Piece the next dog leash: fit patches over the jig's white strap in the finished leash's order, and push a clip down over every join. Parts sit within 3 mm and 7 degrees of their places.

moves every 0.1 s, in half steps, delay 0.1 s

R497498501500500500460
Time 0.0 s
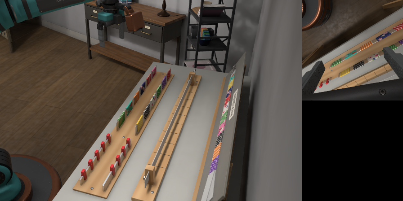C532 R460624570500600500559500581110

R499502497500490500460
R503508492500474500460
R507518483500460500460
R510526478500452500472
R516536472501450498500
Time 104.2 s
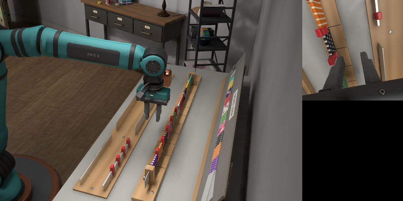C532 R501668492500600500404500530030

R408496389
R408496389
R408498389
R409502390
R411516394
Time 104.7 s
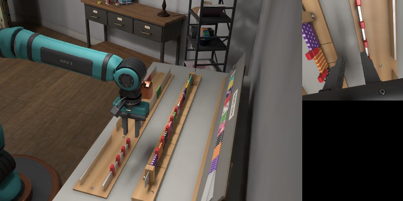C532 R483668468500600501404500530030

R419538401
R437570425
R458594451
R479594477
R491576492
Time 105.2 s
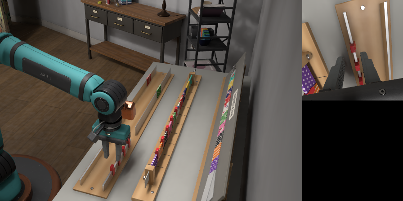C532 R470680451500600501404500530030

R496544499
hold
R499504502
hold
hold
hold
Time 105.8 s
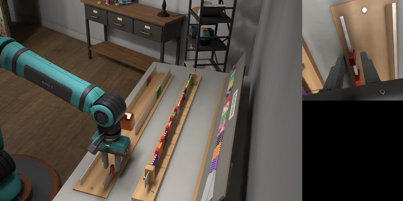C532 R469688451500600500405500530030

hold
hold
hold
R499498502500500500477
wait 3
R498484499
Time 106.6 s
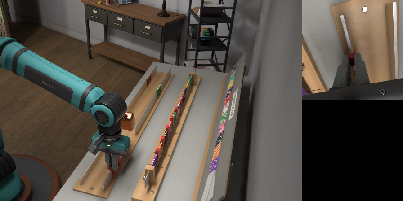C532 R470688451500600500405500530009

R498458499500500500497
R501422503
R503392509
R519386529
R539402557
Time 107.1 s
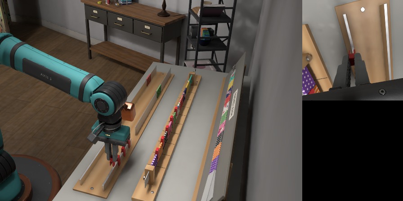C532 R470676451500600500404500530009

R561434585
R574466606
R580486615
R581496617
R581496617
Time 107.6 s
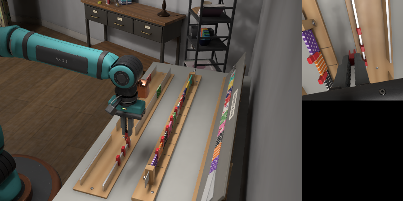C532 R483665470499600500405499530009

R582500616
R582498616
R582500616
R582498616
R582498616
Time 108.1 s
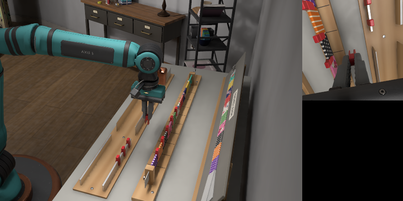C532 R500665495499600499405499530009

R582498616
R582498616
R582498616
R582496616
R580500615
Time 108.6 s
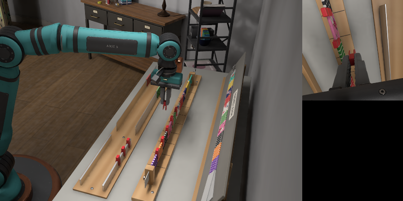C532 R517665519499600500405500530009

R579504614
R568516597
R550530573
R530532546
hold
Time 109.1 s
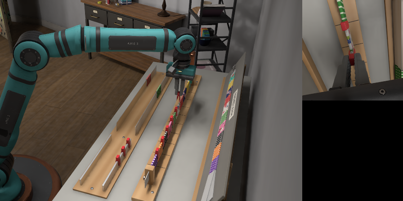C532 R531668540499600500405499530009

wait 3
R498498499
hold
R497498498
R497498498
hold
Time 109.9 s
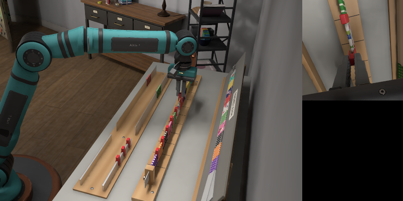C532 R532670542500600500405500530009

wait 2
R497504501
R497512501
R497526501
R497534501
R497534501
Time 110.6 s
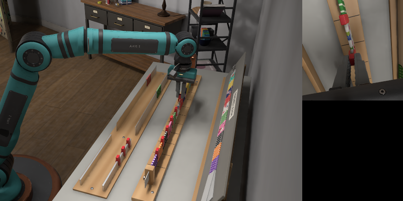C532 R532673542500600500405500530009

R497530501
hold
R496506499
hold
hold
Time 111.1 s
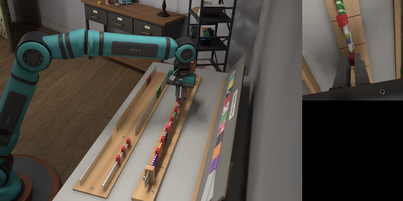C532 R532678542500600500404500530009

R498504499500500500521
hold
hold
R496498499
R496490499
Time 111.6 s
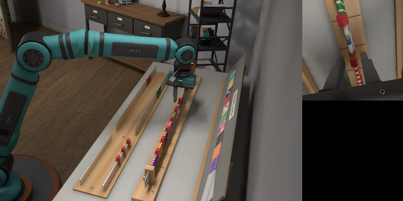C532 R532679542500600500404500530030

R496468499
R491444492
R469434463
R442442431
R420462403
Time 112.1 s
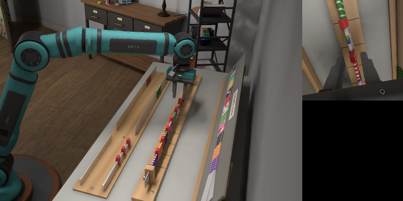C532 R530671539500600500404500530030

R410478389
R408490385
R408496385
R407496387
R407498387
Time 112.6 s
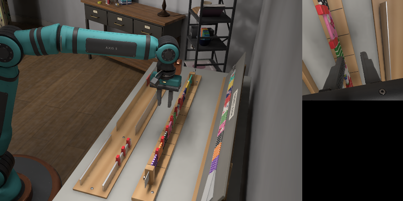C532 R513668516500600500404500530030

R407496387
R406496384
R406496384
R406498384
R408498385
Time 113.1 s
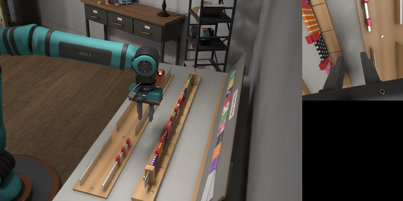C532 R495668491500600500404500530030

R407500387
R409514388
R416534395
R434568418
R455594444
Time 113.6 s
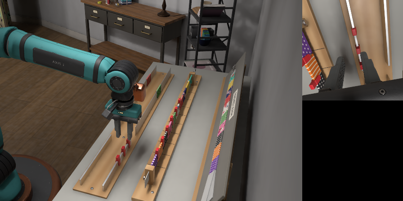C532 R477671468500600501404500530030

R477596473
R490580489
R497546498
hold
R497504501
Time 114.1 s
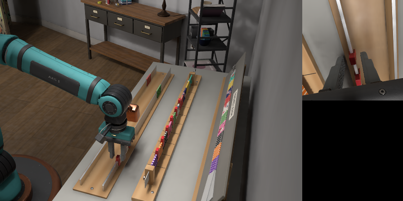C532 R473688462500600500404500530030

hold
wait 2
R500496500500500500477
hold
hold
R497498501
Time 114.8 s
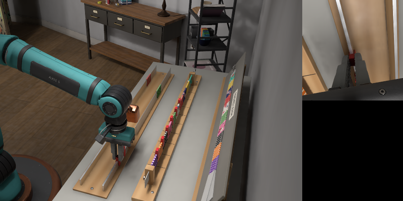C532 R473688463500600500404500530009

R497482501
R497456501500500500497
R499420504
R505390510
R520386532
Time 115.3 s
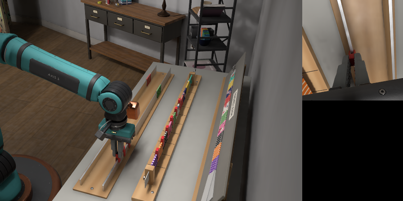C532 R473683463500600500404500530009

R542404563
R564438592
R578468611
R583488619
R583496621
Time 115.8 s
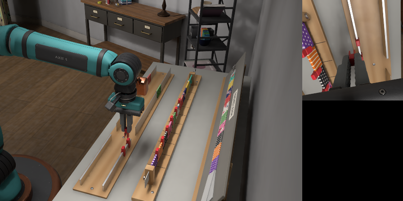C532 R482665476500600500405500530009

R583498621
R583498621
R583498621
R583498621
R583498621
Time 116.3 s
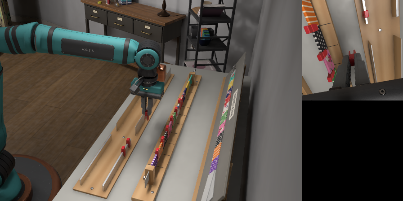C532 R499665501499600499405500530009

R581498620
R581498620
R583498619
R584498620
R584498620
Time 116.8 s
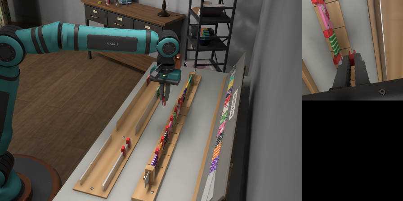C532 R516665527499600499405500530009

R581500620
R581506617
R569516603
R552530577
R531530547
